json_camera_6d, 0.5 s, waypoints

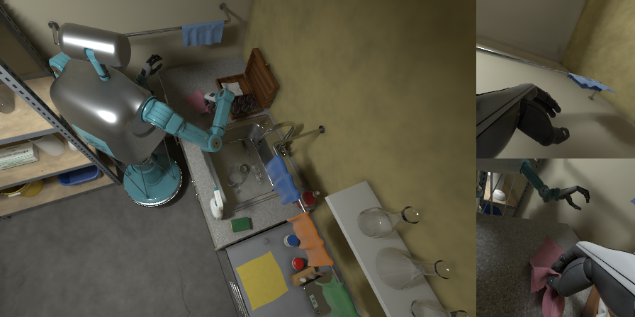R -180 -326 1460, -16 39 91, -73 -67 15, 0, tips 15 43 122, 21 55 124, 4 55 123. L -471 -584 1410, 65 -64 42, -16 42 89, 33, tips 15 -23 124, 21 -71 125, 4 -71 125. Base. Camera 1278, 15 -39 -91
{"right": {"position": [-0.180, -0.326, 1.460], "rotation": [-0.665, 0.637, -0.391, -0.729, -0.667, 0.153], "gripper": 0.000, "thumb": [0.015, 0.043, 0.122], "index": [0.021, 0.055, 0.124], "middle": [0.004, 0.055, 0.123]}, "left": {"position": [-0.471, -0.584, 1.410], "rotation": [0.747, 0.643, -0.171, -0.159, 0.423, 0.892], "gripper": 0.033, "thumb": [0.015, -0.023, 0.124], "index": [0.021, -0.071, 0.125], "middle": [0.004, -0.071, 0.125]}, "base": [0.000, 0.000, 0.000]}

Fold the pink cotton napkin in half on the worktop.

{"right": {"position": [-0.199, -0.370, 1.426], "rotation": [-0.664, 0.637, -0.391, -0.712, -0.699, 0.071], "gripper": 0.000, "thumb": [0.017, 0.055, 0.117], "index": [0.020, 0.046, 0.121], "middle": [0.004, 0.052, 0.122]}, "left": {"position": [-0.471, -0.584, 1.410], "rotation": [0.747, 0.643, -0.172, -0.159, 0.423, 0.892], "gripper": 0.033, "thumb": [0.015, -0.023, 0.124], "index": [0.021, -0.070, 0.125], "middle": [0.004, -0.071, 0.125]}, "base": [0.000, 0.000, 0.000]}
